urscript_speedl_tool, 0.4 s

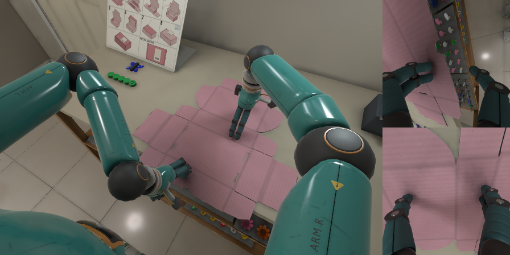R 156 544 421, 0 100 -1, -50 -1 -86, 126, tips 0 -76 145, 12 74 147, -12 74 146. L -72 567 212, 26 91 33, -72 41 -56, 69, tips 0 54 146, 12 -32 130, -12 -31 130. Base. Camera 1320, -4 81 58, 100 4 0

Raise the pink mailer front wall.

speedl(in_tool([0.000, 0.000, 0.000, 0.00, 0.00, 0.00]), a=5) # right
rq_move(0) # right
set_thumb([0.000, 0.000, 0.000]) # right
set_index([0.000, -0.003, 0.001]) # right
set_middle([0.000, 0.000, 0.000]) # right
speedl(in_tool([-0.009, -0.020, 0.011, 0.00, 0.00, 0.00]), a=5) # left
rq_move(189) # left
set_thumb([0.000, -0.053, -0.002]) # left
set_index([0.000, 0.021, -0.007]) # left
set_middle([0.000, 0.021, -0.007]) # left
set_base([0.000, 0.000, 0.000])
